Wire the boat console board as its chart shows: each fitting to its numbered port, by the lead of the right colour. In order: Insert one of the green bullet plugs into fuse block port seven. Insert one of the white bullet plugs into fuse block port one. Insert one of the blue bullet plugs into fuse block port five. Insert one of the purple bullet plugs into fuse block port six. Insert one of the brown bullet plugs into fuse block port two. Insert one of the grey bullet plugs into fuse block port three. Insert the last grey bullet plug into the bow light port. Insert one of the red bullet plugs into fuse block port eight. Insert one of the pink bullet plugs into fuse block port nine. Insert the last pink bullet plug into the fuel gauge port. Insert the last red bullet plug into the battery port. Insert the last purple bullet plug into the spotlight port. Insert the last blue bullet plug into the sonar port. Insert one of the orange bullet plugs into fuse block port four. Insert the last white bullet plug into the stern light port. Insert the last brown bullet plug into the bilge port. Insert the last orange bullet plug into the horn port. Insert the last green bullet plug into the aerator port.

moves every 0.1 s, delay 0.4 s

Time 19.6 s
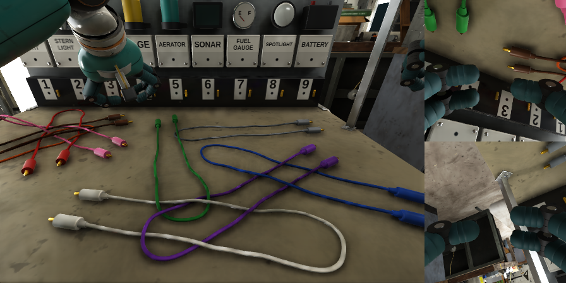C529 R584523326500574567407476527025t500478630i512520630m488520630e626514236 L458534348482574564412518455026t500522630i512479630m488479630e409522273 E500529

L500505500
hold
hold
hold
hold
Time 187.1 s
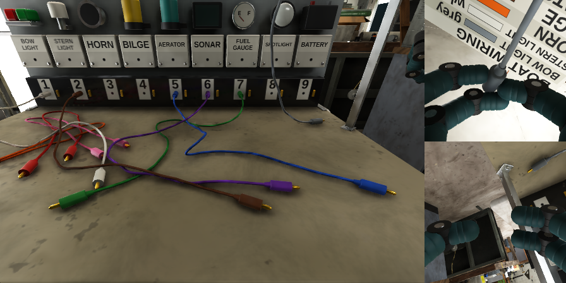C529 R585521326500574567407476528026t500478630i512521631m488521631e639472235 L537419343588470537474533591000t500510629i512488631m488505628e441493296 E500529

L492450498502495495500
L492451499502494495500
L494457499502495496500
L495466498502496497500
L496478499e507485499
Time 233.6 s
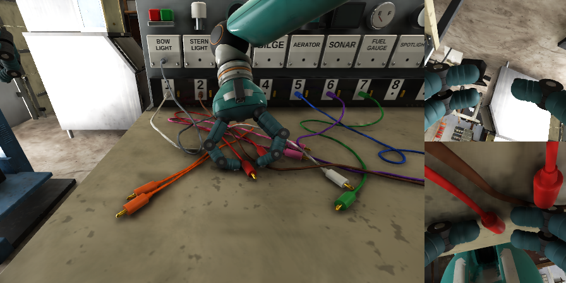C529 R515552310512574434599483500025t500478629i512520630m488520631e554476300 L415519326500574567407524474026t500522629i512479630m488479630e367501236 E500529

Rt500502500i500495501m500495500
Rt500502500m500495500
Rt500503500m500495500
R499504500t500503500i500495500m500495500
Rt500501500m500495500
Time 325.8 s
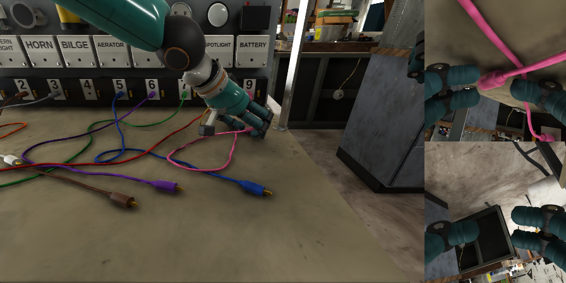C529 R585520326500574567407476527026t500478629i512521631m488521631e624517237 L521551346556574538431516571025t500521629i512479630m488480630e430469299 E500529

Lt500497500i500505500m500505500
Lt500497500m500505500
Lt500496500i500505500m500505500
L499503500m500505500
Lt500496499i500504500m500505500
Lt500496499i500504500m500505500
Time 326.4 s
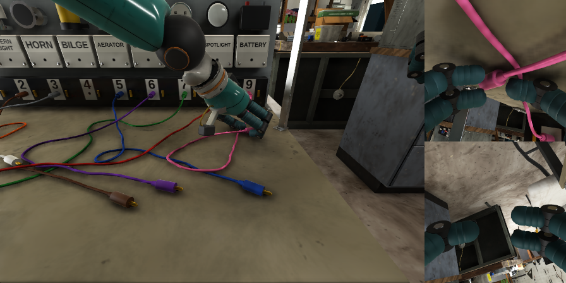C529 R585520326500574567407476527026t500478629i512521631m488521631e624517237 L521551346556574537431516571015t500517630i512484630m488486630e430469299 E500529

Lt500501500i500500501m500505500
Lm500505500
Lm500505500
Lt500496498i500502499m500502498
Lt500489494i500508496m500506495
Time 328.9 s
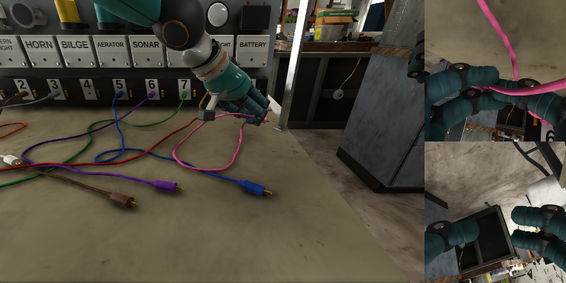C529 R585520326500574567407476527026t500478629i512521631m488521631e624517237 L521543346555574537431516571000t500505628i512495629m488503628e429462299 E500529

L497504499
L494507497500500499500t500496497i500502498m500500499
L493509496t500508502i500492500m500487502
L494508497t500515503i500486501m500479502
L497505498t500517503i500485501
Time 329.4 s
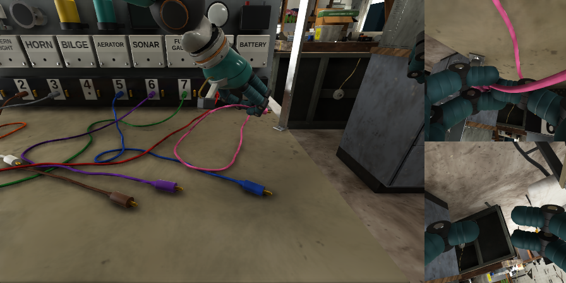C529 R585520326500574567407476527026t500478629i512521631m488521631e624517237 L521539346555574537431516571000t500505628i512495629m488503628e428459299 E500529

L499502499t500511501i500490501m500486501
Lm500493501
Lt500501499
hold
hold
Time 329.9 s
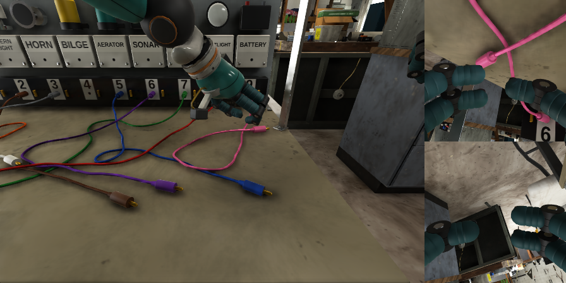C529 R585520326500574567407476527026t500478629i512521631m488521631e624517237 L518543345556574537431517571019t500519631i512482630m488484630e425463298 E500529

L508504503500501500500
L516508506500502500500e522500504
L521513506500502500500e527504504
L519516506500502500500e524509503
L512516504e515511501
L505514502e509511501
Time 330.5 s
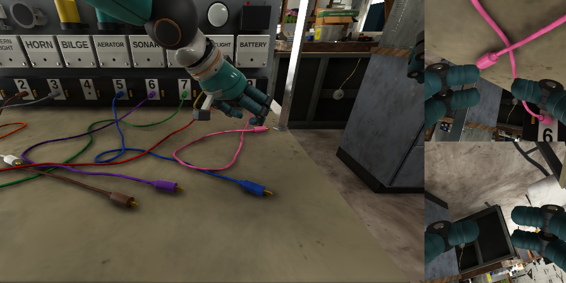C529 R585520326500574567407476527026t500478629i512521631m488521631e624517237 L520544345557574537432517571026t500522630i512479630m488480631e426463299 E500529

L501507501e503506500
Le500503500
hold
Lt500495500i500504500m500504500
Lt500494500m500505500
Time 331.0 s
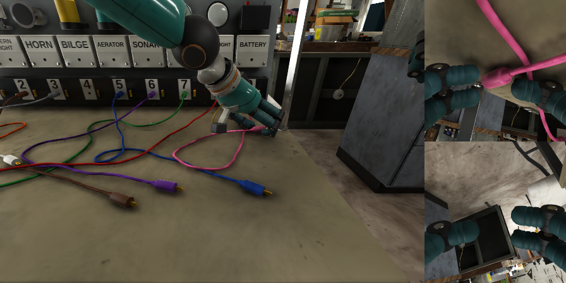C529 R585520326500574567407476527026t500478629i512521631m488521631e624517237 L527551348557574535434517573025t500522629i512479630m488480631e437467300 E500529

Lm500505500
Lt500496500i500504501m500505500
Li500504501m500505500
Lt500497500i500504501m500505500
Lt500497500i500505500m500505500
Lt500496500i500505500m500505500
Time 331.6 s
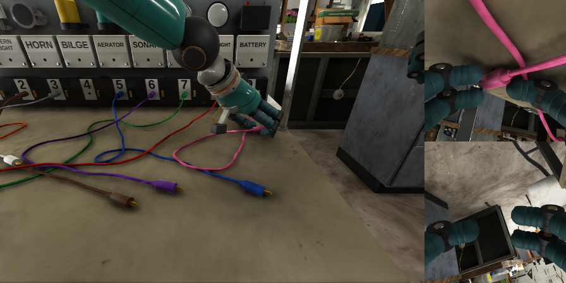C529 R585520326500574567407476527026t500478629i512521631m488521631e624517237 L527551348557574535434517573018t500517630i512482630m488484631e437467300 E500529

L499503501t500496500i500505500m500505500
Lt500496499i500505500m500505500
Lt500501499i500500501m500505500
Lm500505500
Lm500505500
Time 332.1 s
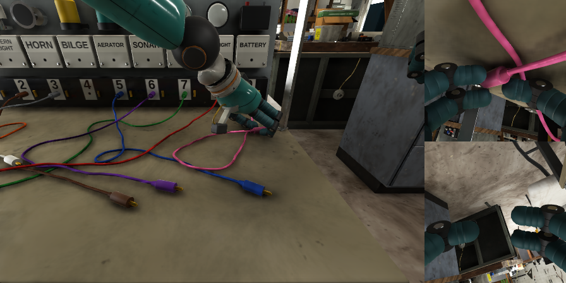C529 R585520326500574567407476527026t500478629i512521631m488521631e624517237 L527551348558574535434517573009t500514630i512485630m488490631e437467300 E500529

Lt500493497i500506498m500504497
Lt500486492i500511495m500508493
Lt500482488i500516491m500511490
Lm500510493
Lt500484489
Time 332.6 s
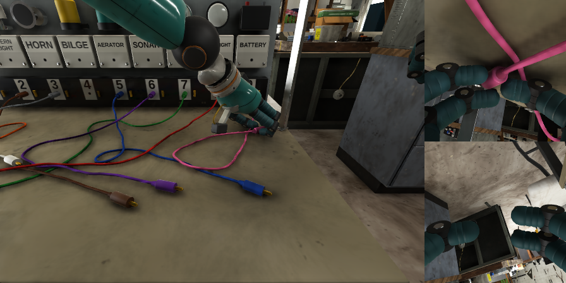C529 R585520326500574567407476527026t500478629i512521631m488521631e624517237 L527551348558574535434517573005t500513629i512486630m488497631e437467300 E500529

Li500518491
hold
L500502499t500484489
hold
L500502500
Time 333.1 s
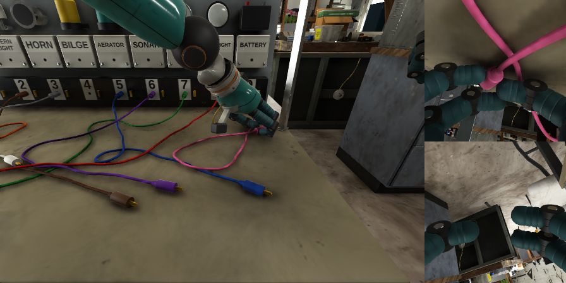C529 R585520326500574567407476527026t500478629i512521631m488521631e624517237 L527551348558574535434517573000t500509628i512484631m488503627e437467300 E500529

hold
L501501499
L501498499
L500494500
L500486501t500486490i500519490m500507495
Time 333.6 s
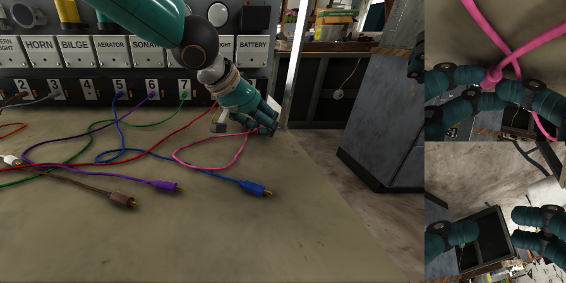C529 R585520326500574567407476527026t500478629i512521631m488521631e624517237 L527551348557574535434517573000t500509628i512484631m488503627e437467300 E500529

L500479500t500489493i500516492m500504497
L500476500t500493496i500513494m500502499
L500477500m500501499
L500486500t500493496i500512495
hold
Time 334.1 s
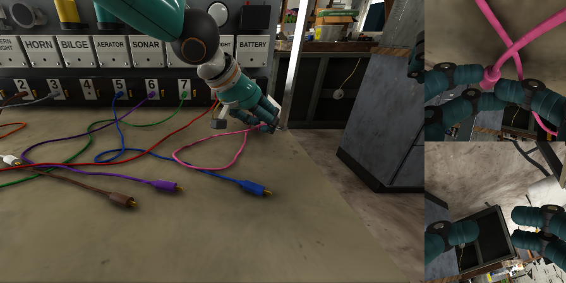C529 R585520326500574567407476527026t500478629i512521631m488521631e624517237 L527548348557574535434517573000t500508628i512484632m488503627e437464300 E500529

hold
hold
L494490502500499500500
L487480504500497500500
L478477506499491500500
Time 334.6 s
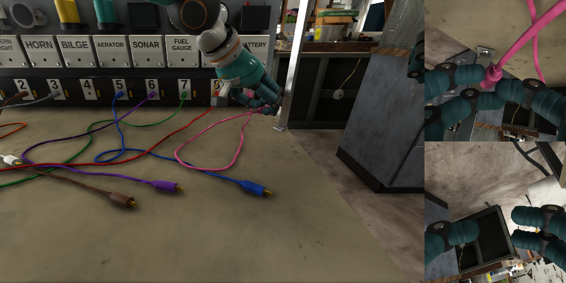C529 R585520326500574567407476527026t500478629i512521631m488521631e624517237 L527539348557574535434517573000t500509629i512484632m488502628e435458299 E500529

L472481507498485500500
L470484508498482499500
L471486508498482499500e482492495
L471488508499482500500e485492495
L471487508499481500500
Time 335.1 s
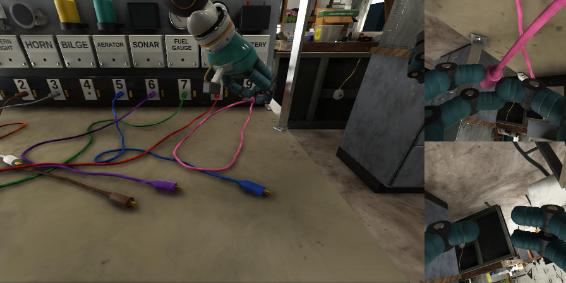C529 R585520326500574567407476527026t500478629i512521631m488521631e624517237 L521533349555574539429517568000t500509629i512484632m488502628e431453298 E500529

L471487508499481499500
L470487508499481499500
L471487509498481499500
L471487510498481499500
L472489512499481500500e496491496
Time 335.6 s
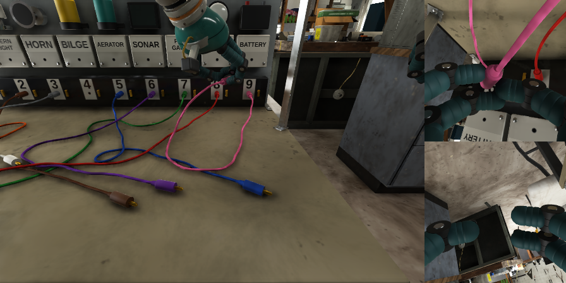C529 R585520326500574567407476527026t500478629i512521631m488521631e624517237 L505525354540575553410519540000t500509629i512484632m488502628e420449295 E500529

L473491515499482500500e500493498
L476493521499481499500e502498500
L479497525499482499500e508501503
L486501531500486499500
L492506535500490500500
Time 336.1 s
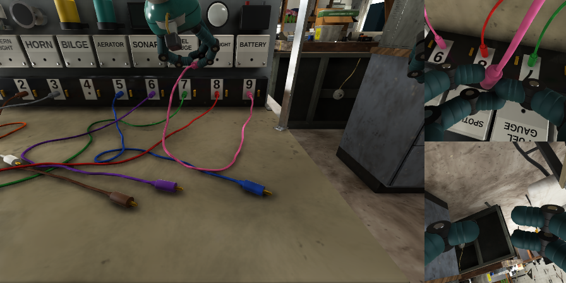C529 R585520326500574567407476527026t500478629i512521631m488521631e624517237 L489518360520576562403522506000t500509629i512484632m488502628e415445293 E500529

L496508531500494500500
L499506523t500491495i500513494m500503498
L500503512t500492495i500512494
hold
hold
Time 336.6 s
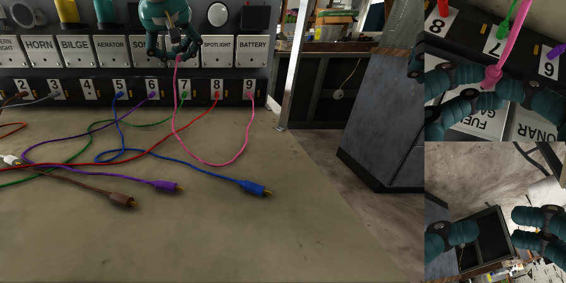C529 R585520326500574567407476527026t500478629i512521631m488521631e624517237 L479517374504577564405523478000t500509629i512484632m488502628e420447295 E500529

hold
hold
L500501502500501500500
L500501503500502500500
L501501504
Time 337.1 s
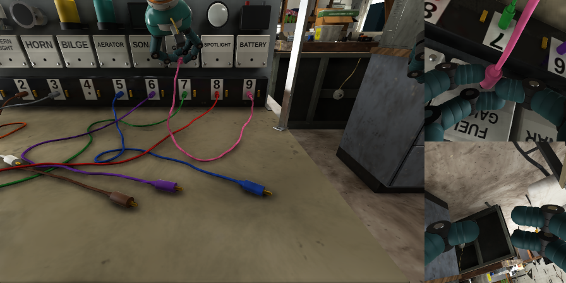C529 R585520326500574567407476527026t500478629i512521631m488521631e624517237 L478519381502576564406523476000t500509629i512484633m488502628e423451297 E500529

L500500505
L500500505
L500500505
L500500505
L500499505t500490493i500514493m500505497
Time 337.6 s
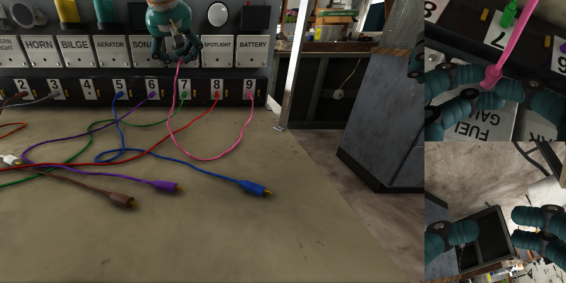C529 R585520326500574567407476527026t500478629i512521631m488521631e624517237 L479519382504576564405523478000t500509629i512484633m488502628e424451297 E500529

Lt500488492i500515492m500506496
Lt500486490i500517491m500507495
Lt500485489i500518490m500508494
Lt500483487i500519489m500509493
hold
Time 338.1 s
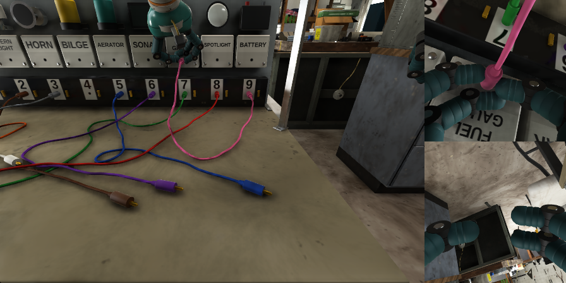C529 R585520326500574567407476527026t500478629i512521631m488521631e624517237 L479519384504577564405523478000t500509629i512485632m488502628e425452297 E500529

Li500520489m500509493
L499499503t500487491i500516492m500507495
L499500503t500495497i500506498m500502498
Lt500501500i500499500m500499500
L499500502t500502500i500498500m500497500
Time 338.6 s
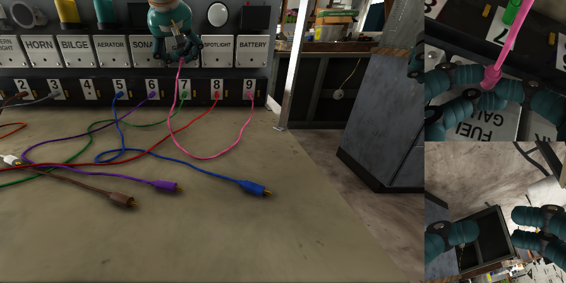C529 R585520326500574567407476527026t500478629i512521631m488521631e624517237 L479519384504577564405523478000t500508629i512484632m488503628e425452297 E500529

Lt500504500i500496500m500496500
Lt500505500i500495500m500496500
Lt500505500i500496499m500487501
Li500500499m500487502
Li500504499m500489502
Li500505499m500492502
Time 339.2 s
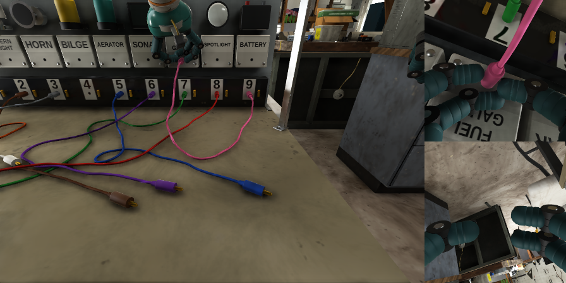C529 R585520326500574567407476527026t500478629i512521631m488521631e624517237 L479519385504576564405523478002t500511629i512483632m488501628e425453297 E500529

Lm500494501
Lm500494501
L501500499500499500500
L501501497503496497500i500502500m500496502
L501502494506493494500
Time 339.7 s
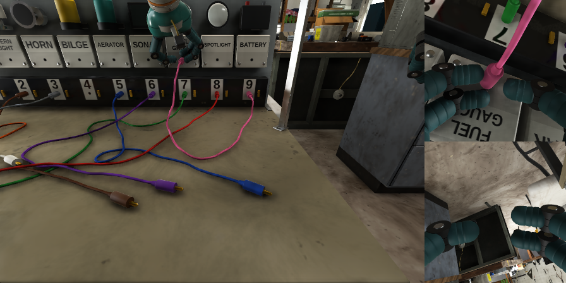C529 R585520326500574567407476527026t500478629i512521631m488521631e624517237 L479519384504576564405523478013t500515629i512483631m488488630e425453297 E500529

L500503493507491493500m500501500
L500503492507491493500t500496500i500504499m500505499e495501499
L501503493507491492500t500495500i500505499m500506499e495502499
L501502494507492493500i500505500m500505500
L501502496505495496500t500497500i500505500m500499500
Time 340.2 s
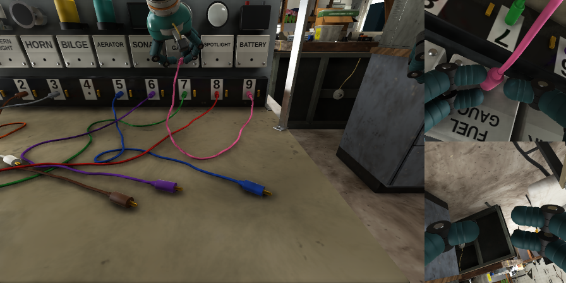C529 R585520326500574567407476527026t500478629i512521631m488521631e624517237 L479520383503572569409530473015t500516629i512485631m488483631e423453297 E500529

Lt500497500i500499500
L500501500t500497500i500498500
Lt500496500
L500499502t500497497i500505498m500505498
L500499505t500494495i500509496m500508497
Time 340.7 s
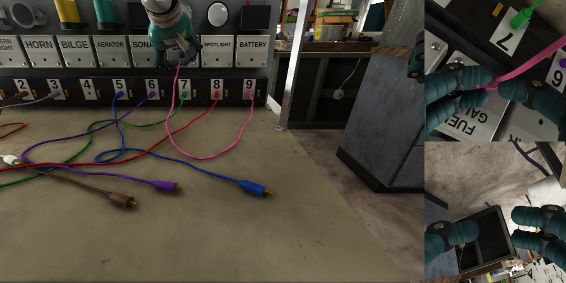C529 R585520326500574567407476527026t500478629i512521631m488521631e624517237 L479520380501564577416543466005t500511629i512490631m488487631e421454297 E500529

L501498507t500494494i500509496m500509496
L500498510t500491494i500509496m500507497
L500497512t500490493i500510495m500506497
L500497513t500488493i500512495m500505498
Lt500486492i500513494m500505498
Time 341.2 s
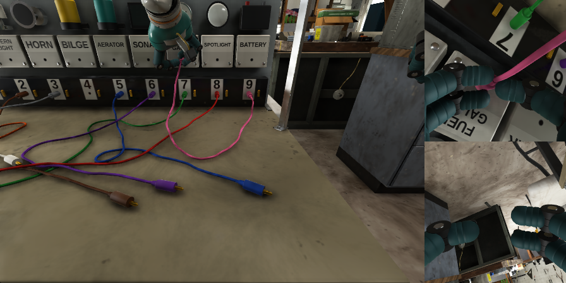C529 R585520326500574567407476527026t500478629i512521631m488521631e624517237 L479521381501564577416543465001t500509628i512491630m488490629e421455297 E500529

L501499509t500486492i500513494m500504498
Lt500488493i500512495m500501500
Lt500490495i500510496m500499501
Lt500492497i500508498m500497502
Lt500494498i500506498m500495502
L500499509t500495499i500505499m500495502
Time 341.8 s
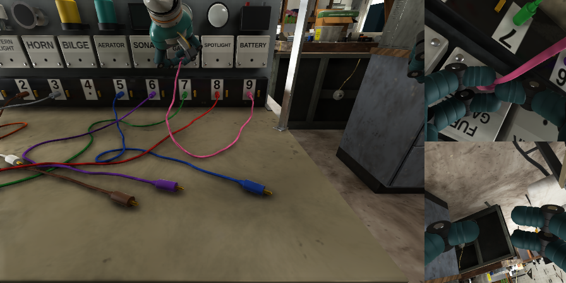C528 R585520326500574567407476527026t500478629i512521631m488521631e624517238 L479520383501564577417543465000t500508627i512492629m488498625e423455298 E500529

L500500505t500499500i500501500m500493502
L499500501t500507502i500493501m500490503
L499501500t500512504i500487502m500487503
L499500499t500512502i500487501
L500492494i500487502m500492501
L499484487i500495500m500497500
